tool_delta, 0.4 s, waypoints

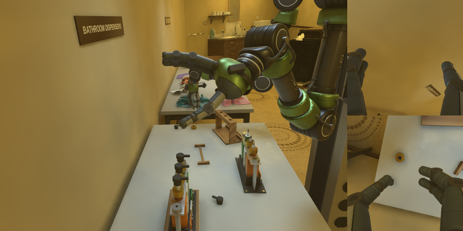R 88 490 1370, 1 100 -1, 34 -1 -94, 46, tips 0 -32 145, 12 32 147, -12 31 146. L -1 131 473, -98 8 -19, 19 73 -66, 126, tips 0 75 145, 12 -74 147, -12 -74 147. Base. Camera 653, -2 37 93, 100 7 0

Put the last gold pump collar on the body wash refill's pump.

R502480617501499508501t500501500i500499500m500499500 L500500500500500500500 B500500500
